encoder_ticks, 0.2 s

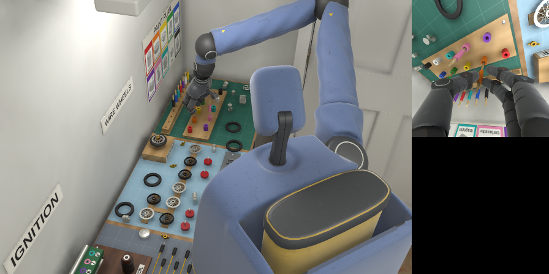R joints 121 33 -121 115 -66 -3 60, 787 -161 102, 35 -4 -94, -29 95 -15, 8, tips 0 -14 176, 15 22 178, -15 12 179. Torso joints 559. Base. Camera -551 519 1249, 66 -36 -66, -47 -88 1
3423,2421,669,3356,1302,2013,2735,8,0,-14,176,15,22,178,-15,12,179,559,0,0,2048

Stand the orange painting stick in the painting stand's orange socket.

3419,2421,668,3355,1304,2008,2734,0,0,-11,176,15,22,178,-15,8,177,559,0,0,2048
